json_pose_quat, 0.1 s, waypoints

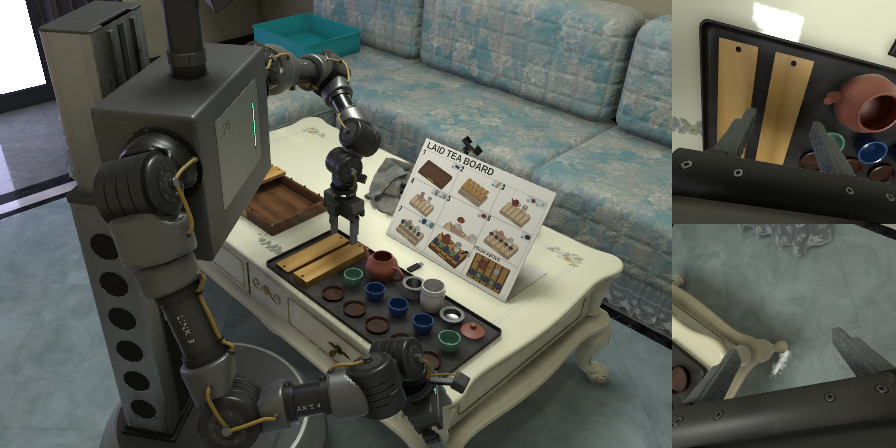R 559 -189 547, 47 14 -87, 13 -99 -9, 110. L 248 400 547, 1 0 -100, 80 -59 0, 65. Base. Camera 522 -1008 1505, -17 82 -54, 98 21 0
{"right": {"position": [0.559, -0.189, 0.547], "rotation": [0.061, -0.965, -0.052, -0.248], "gripper": 0.110}, "left": {"position": [0.248, 0.400, 0.547], "rotation": [0.000, 0.893, 0.451, 0.003], "gripper": 0.065}, "base": [0.000, 0.000, 0.000]}

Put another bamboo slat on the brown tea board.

{"right": {"rotation": [0.061, -0.966, -0.050, -0.246]}, "left": {"position": [0.247, 0.400, 0.521], "rotation": [-0.002, 0.893, 0.450, 0.003]}}
